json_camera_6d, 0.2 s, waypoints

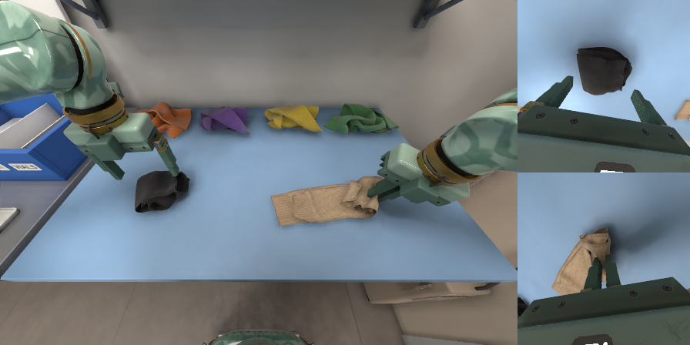R 257 47 374, -14 45 88, 86 50 -11, 9. L -237 -3 362, 1 64 77, 100 -6 4, 105. Base. Head 0 50. Camera 1166, 0 -64 -77
{"right": {"position": [0.257, 0.047, 0.374], "rotation": [0.491, -0.740, 0.460, 0.859, 0.498, -0.115], "gripper": 0.009}, "left": {"position": [-0.237, -0.003, 0.362], "rotation": [-0.077, -0.764, 0.640, 0.997, -0.064, 0.043], "gripper": 0.105}, "base": [0.000, 0.000, 0.000], "head": [-0.001, 0.873]}

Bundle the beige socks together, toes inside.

{"right": {"position": [0.247, 0.041, 0.366], "rotation": [0.403, -0.788, 0.465, 0.915, 0.365, -0.174], "gripper": 0.005}, "left": {"position": [-0.236, -0.002, 0.362], "rotation": [-0.077, -0.764, 0.641, 0.997, -0.065, 0.042], "gripper": 0.105}, "base": [0.000, 0.000, 0.000], "head": [-0.001, 0.863]}
